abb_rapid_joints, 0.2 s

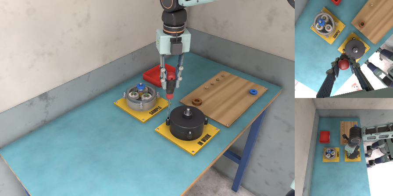R joints -45 36 -45 86 27 69 31, 548 135 1092, 0 1 -100, -58 -82 -1, 31. Torso joints 417. Base. Camera 83 720 1583, 56 -57 -60, -72 -70 -1
MoveAbsJ [-44.7,35.8,-45.0,86.4,26.8,68.7,30.7], vmax, fine, tool0;
g_MoveTo 30.7;
Set_torso [417.3];
Set_base [0.0,0.0,0.0];

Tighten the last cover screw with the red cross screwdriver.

MoveAbsJ [-48.9,38.5,-51.9,87.0,31.8,69.8,56.5], vmax, fine, tool0;
g_MoveTo 0.0;
